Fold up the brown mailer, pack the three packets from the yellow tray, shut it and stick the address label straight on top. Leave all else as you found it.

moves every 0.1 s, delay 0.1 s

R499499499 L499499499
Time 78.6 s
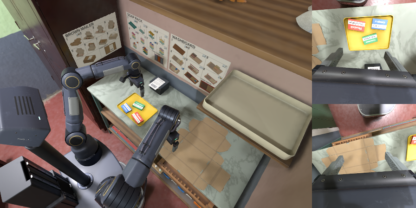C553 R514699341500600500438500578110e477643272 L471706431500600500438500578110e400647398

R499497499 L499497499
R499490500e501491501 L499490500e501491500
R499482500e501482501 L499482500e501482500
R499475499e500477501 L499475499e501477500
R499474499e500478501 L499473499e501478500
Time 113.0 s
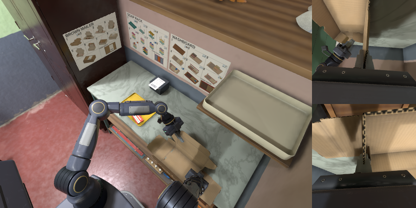C553 R562755318538582542427499568000e513637269 L541725353556564448568499573003e430680374

R489499522496501502500
R495499520498500502500
R499499518498500502500
R502499515498500502500
R502499513
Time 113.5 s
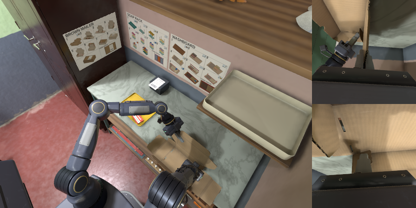C553 R560755328535586537427500569000e511639273 L541725353556564448568499573003e430679374

R502499508
R501499503500499501500
hold
R500499501
hold
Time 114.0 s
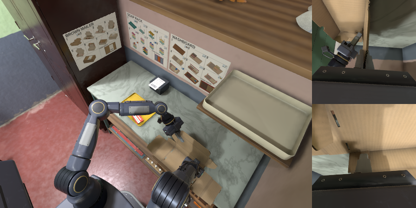C553 R560755330534587536427500568000e512640273 L541725353557564448568499573003e430679374

R499499499501500499500
R497499491502500498500
R495499482502500497530
R491494482498495499500 L498507497499501501500
R488488488494488501500
